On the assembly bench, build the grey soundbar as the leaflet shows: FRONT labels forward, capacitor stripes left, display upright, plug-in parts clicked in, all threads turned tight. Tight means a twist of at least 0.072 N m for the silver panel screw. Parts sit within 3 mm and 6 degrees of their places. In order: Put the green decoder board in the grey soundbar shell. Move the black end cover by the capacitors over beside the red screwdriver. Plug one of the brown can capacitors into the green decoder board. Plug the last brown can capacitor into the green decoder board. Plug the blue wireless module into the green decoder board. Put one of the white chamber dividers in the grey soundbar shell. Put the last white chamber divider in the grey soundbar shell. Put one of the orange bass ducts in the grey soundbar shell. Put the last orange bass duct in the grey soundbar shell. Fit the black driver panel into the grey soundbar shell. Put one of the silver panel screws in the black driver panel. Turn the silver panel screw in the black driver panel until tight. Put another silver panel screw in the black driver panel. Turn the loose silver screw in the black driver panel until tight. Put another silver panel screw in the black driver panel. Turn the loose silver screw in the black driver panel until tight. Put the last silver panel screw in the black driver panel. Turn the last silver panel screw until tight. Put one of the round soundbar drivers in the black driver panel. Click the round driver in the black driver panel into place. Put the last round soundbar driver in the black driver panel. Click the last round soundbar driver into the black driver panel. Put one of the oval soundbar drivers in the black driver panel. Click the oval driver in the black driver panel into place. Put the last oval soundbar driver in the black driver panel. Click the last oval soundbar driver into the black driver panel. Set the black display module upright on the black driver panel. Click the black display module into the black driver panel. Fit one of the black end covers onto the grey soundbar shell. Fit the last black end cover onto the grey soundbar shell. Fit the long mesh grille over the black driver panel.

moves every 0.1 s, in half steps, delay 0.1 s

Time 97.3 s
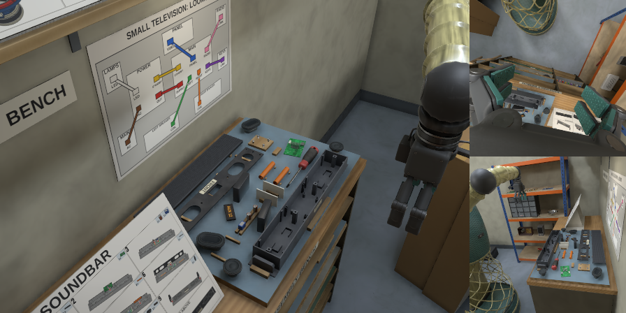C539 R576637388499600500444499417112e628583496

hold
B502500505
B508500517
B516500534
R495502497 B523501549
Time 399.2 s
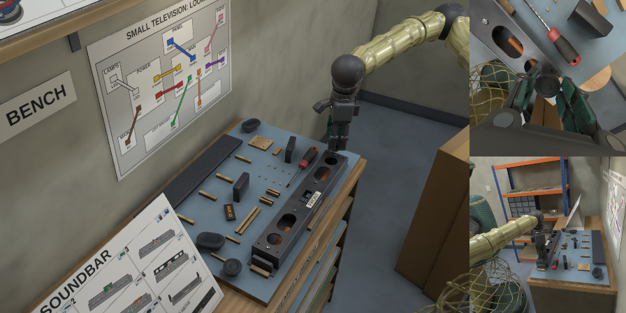C539 R575694513500600500489500599045e669629586

R488504470498424501500
R491502475500438500500
R493502479500450500500
R495502487498466501500
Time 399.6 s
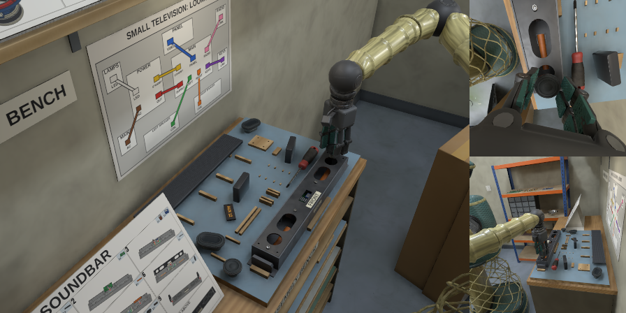C539 R573695506500600500437500578045e663626584

R498500492498480501500e496506500
hold
R499500498500496500500
hold
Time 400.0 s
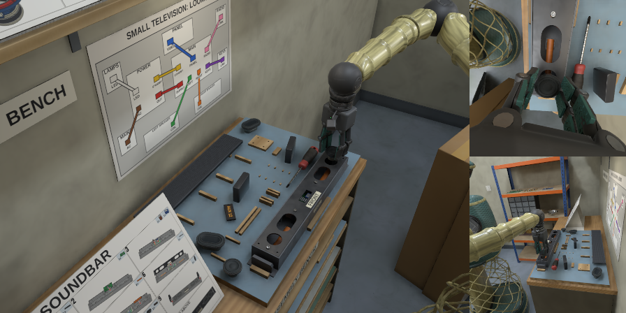C539 R572695506500600499430501572045e662627584

hold
hold
R499514498
R498530496
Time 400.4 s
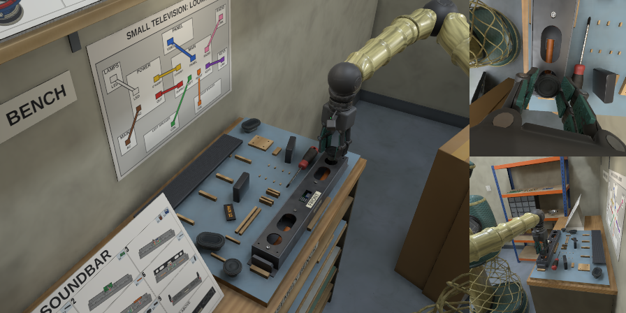C539 R572697505500600499430501571045e662627584

R498532496
R499524498
R502516499
R502512499
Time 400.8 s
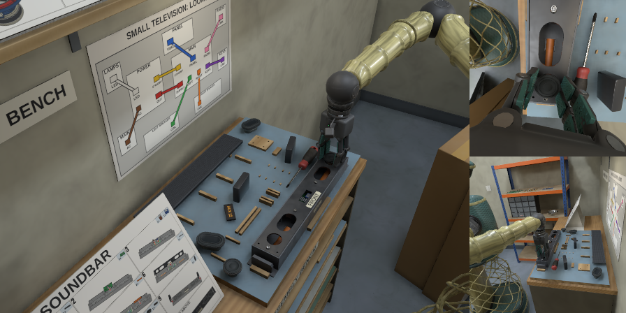C539 R572702505500600499430501571045e661628584

hold
R499502498
hold
hold
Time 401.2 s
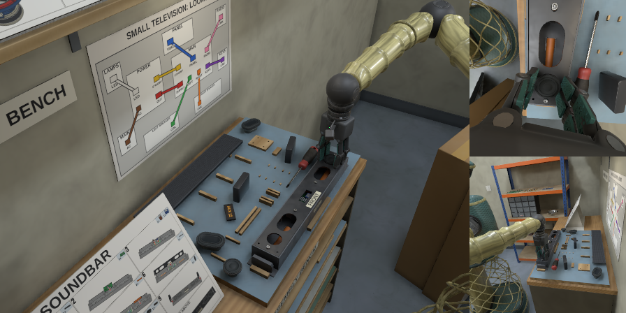C539 R572703505500600499430500571045e661628584

R499500498500500500500
R500498500500500500510
R500498500500500500509
hold
hold
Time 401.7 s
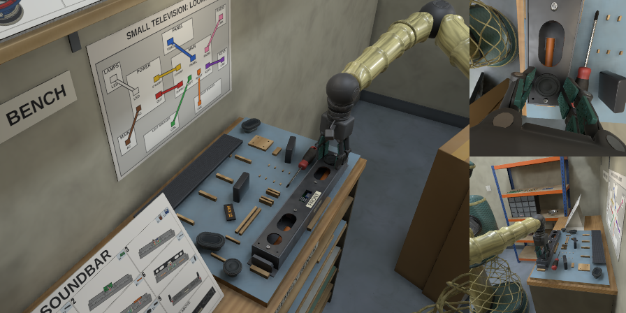C539 R572703505500600500430500571054e661628584

R499498498
R499490498
R501482497
R501486497
R500494500500500500479
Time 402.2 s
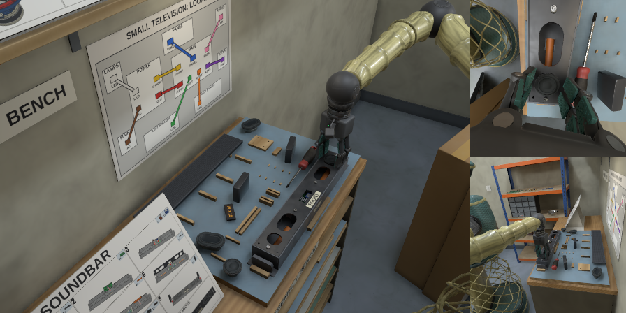C539 R572700505500600500430500571054e661628584

hold
R500500500
R501504497
R501508497
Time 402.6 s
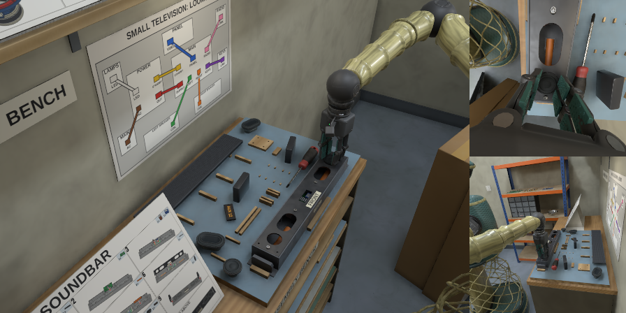C539 R572700505500600499430500571033e661628584

R499512498
R500514500
R500518500
R500524500
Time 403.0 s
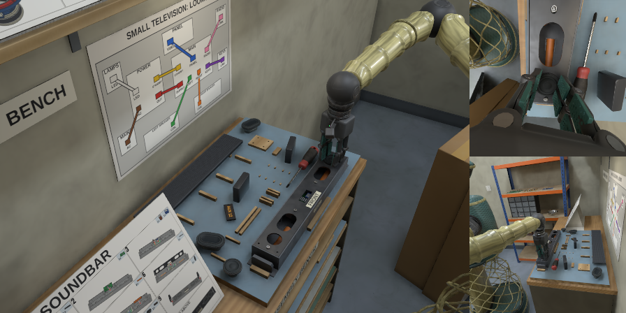C539 R572702505500600500430500571033e661628584

hold
R500524500
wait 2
R500508500
R500496500500500500521
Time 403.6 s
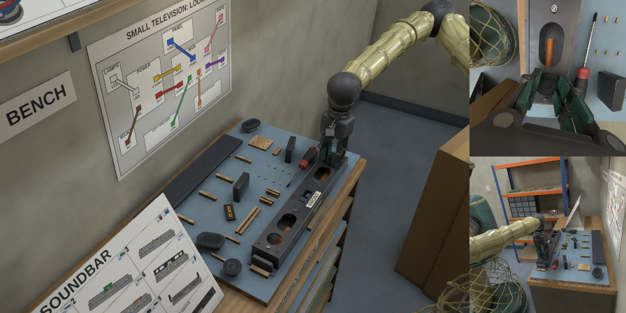C539 R572702505500600500430500571033e661628584

R500494500
hold
hold
hold
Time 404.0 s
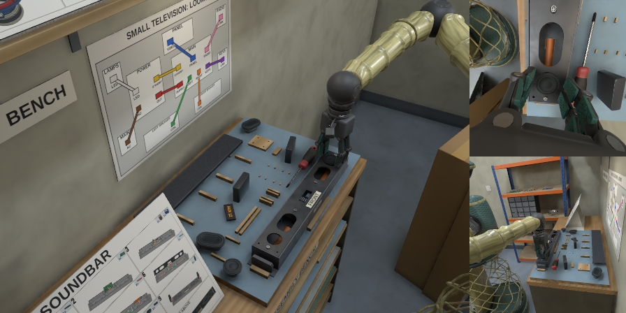C539 R572701505500600500430500571054e661628584

R500504500
R502510499
R501508497
R499504498
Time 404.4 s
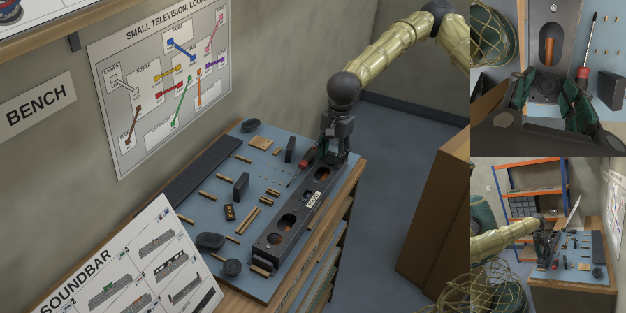C539 R572702505500600500430500571054e661628584

hold
R500500500500500500483
hold
hold
